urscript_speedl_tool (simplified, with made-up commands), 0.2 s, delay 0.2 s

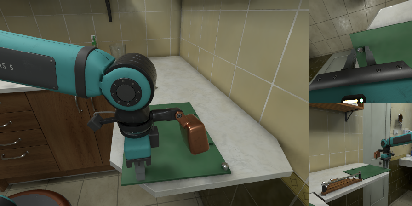R -44 331 270, 0 100 0, -13 0 99, 26. Camera 1270, -1 49 87, 100 3 0

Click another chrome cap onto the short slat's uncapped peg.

speedl(in_tool([0.000, 0.000, 0.000, 0.00, 0.00, 0.00]), a=5)
rq_move(195)
